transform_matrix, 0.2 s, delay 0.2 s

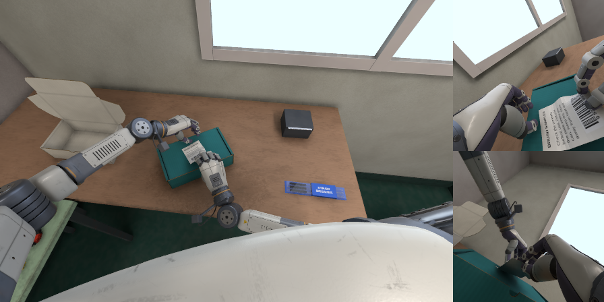R 481 -12 125, 90 17 -39, 38 8 92, 0, tips 18 42 124, 27 50 125, 5 55 125, -12 48 120, -27 50 109. L 604 -3 98, 6 -36 -93, -48 81 -34, 23, tips 15 -27 124, 21 -65 125, 4 -66 125, -12 -66 121, -27 -68 109. Base. Head -14 57. Camera 117 -17 719, 52 -13 -84, -25 -97 0
right matrix: -0.190 0.382 0.905 0.481 0.982 0.076 0.174 -0.012 -0.002 0.921 -0.389 0.125; gripper: 0.000; thumb: 0.018 0.042 0.124; index: 0.027 0.050 0.125; middle: 0.005 0.055 0.125; ring: -0.012 0.048 0.120; little: -0.027 0.050 0.109
left matrix: -0.874 -0.482 0.058 0.604 -0.469 0.807 -0.358 -0.003 0.126 -0.340 -0.932 0.098; gripper: 0.023; thumb: 0.015 -0.027 0.124; index: 0.021 -0.065 0.125; middle: 0.004 -0.066 0.125; ring: -0.012 -0.066 0.121; little: -0.027 -0.068 0.109
base: 0.000 0.000 0.000
head: -0.248 0.999

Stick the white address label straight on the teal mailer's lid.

right matrix: -0.189 0.342 0.921 0.484 0.982 0.070 0.175 -0.012 -0.005 0.937 -0.349 0.148; thumb: 0.019 0.067 0.112; index: 0.020 0.034 0.118; middle: 0.005 0.047 0.121
left matrix: -0.874 -0.482 0.057 0.603 -0.469 0.807 -0.359 -0.002 0.127 -0.340 -0.932 0.096; gripper: 0.027; thumb: 0.014 -0.024 0.125
